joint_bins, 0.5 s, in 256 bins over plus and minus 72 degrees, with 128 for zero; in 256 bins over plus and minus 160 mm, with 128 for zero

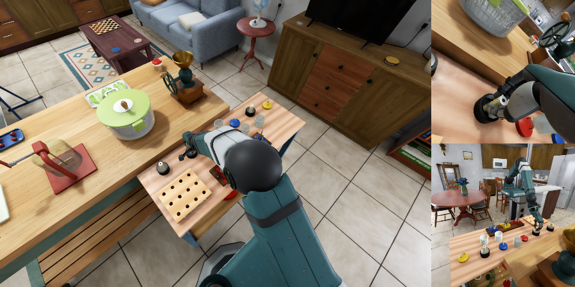R joints -78 55 87 -1 0, 189 658 56, 1 4 -100, 21 98 4, 12, tips 15 29 124, 24 57 126, 6 56 126. Torso joints 726. Base. Head 50 57. Camera -15 227 805, 35 42 -84, 77 -64 0

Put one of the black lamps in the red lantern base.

128 126 129 129 128 0 129 139 125 127 125 126 128 126 126 128 128 128 128 128 128
